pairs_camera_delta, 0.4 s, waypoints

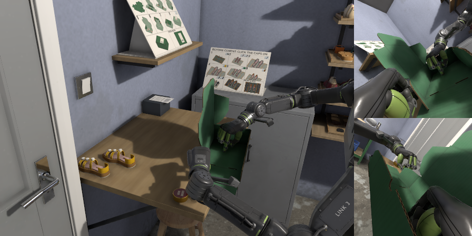R 199 129 1148, -36 92 15, -75 -19 -63, 0, tips 21 44 80, 17 50 125, 6 44 74, -10 41 66, -22 39 60. L 94 161 1007, 5 34 94, -6 94 -33, 0, tips 21 -44 80, 17 -48 125, 6 -43 75, -10 -40 66, -22 -38 60. Base. Camera 1515, 1 -91 -41

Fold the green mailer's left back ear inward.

R: position x=+1 y=+20 z=+10 rotation rx=+0.8 ry=+0.8 rz=-1.6 thumb thumb_x=+1 thumb_y=+0 thumb_z=+0 index index_x=+1 index_y=-2 index_z=-1 middle middle_x=+0 middle_y=+0 middle_z=+0 ring ring_x=+0 ring_y=+0 ring_z=+1 little little_x=+0 little_y=+0 little_z=+1 | L: position x=+42 y=-13 z=+23 rotation rx=-9.5 ry=-11.6 rz=-5.3 thumb thumb_x=+1 thumb_y=+0 thumb_z=+0 index index_x=+0 index_y=+0 index_z=+0 middle middle_x=+0 middle_y=+0 middle_z=+0 ring ring_x=+0 ring_y=+1 ring_z=+1 little little_x=+1 little_y=-1 little_z=+1 | base forward=+0 left=+0 turn_left=+0.0
